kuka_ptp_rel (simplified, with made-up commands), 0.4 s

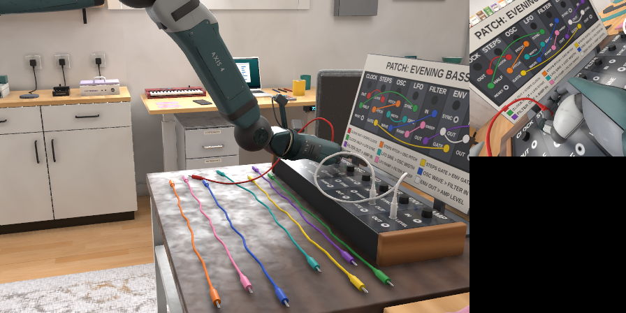R joints 15 73 77 -37 88, 813 -161 898, 86 40 -32, 35 -91 -21, 0, tips 17 37 105, 20 56 109, 7 46 63. Torso joints 705. Camera -10 -821 1188, 61 75 -28, 78 -63 -1

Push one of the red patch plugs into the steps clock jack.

PTP_REL {A1 0.00, A2 1.13, A3 -0.97, A4 -0.15, A5 0.00}
GRIP(0.4)
